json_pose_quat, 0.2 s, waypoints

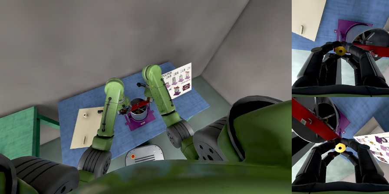R 441 -118 267, 0 0 -100, 85 -53 0, 0, tips 19 -7 146, 18 8 145, -18 7 146, -18 -8 146. L 392 65 266, 0 0 -100, 35 -94 0, 0, tips 19 8 146, 18 -8 146, -18 -4 145, -18 7 145. Base. Camera 99 -15 895, 50 -11 -86, -21 -98 0
{"right": {"position": [0.441, -0.118, 0.267], "rotation": [0.000, -0.875, -0.483, 0.003], "gripper": 0.000, "thumb": [0.019, -0.007, 0.146], "index": [0.018, 0.008, 0.145], "middle": [-0.018, 0.007, 0.146], "ring": [-0.018, -0.008, 0.146]}, "left": {"position": [0.392, 0.065, 0.266], "rotation": [0.000, 0.984, 0.179, 0.000], "gripper": 0.000, "thumb": [0.019, 0.008, 0.146], "index": [0.018, -0.008, 0.146], "middle": [-0.018, -0.004, 0.145], "ring": [-0.018, 0.007, 0.145]}, "base": [0.000, 0.000, 0.000]}

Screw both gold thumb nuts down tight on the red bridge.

{"right": {"position": [0.441, -0.118, 0.268], "rotation": [0.000, -0.867, -0.498, 0.003], "gripper": 0.017, "thumb": [0.018, -0.017, 0.147], "index": [0.018, 0.017, 0.146], "middle": [-0.018, 0.016, 0.147], "ring": [-0.018, -0.016, 0.147]}, "left": {"position": [0.393, 0.065, 0.267], "rotation": [0.000, 0.980, 0.201, 0.000], "gripper": 0.016, "thumb": [0.019, 0.016, 0.147], "index": [0.018, -0.017, 0.147], "middle": [-0.018, -0.017, 0.147], "ring": [-0.018, 0.017, 0.147]}}
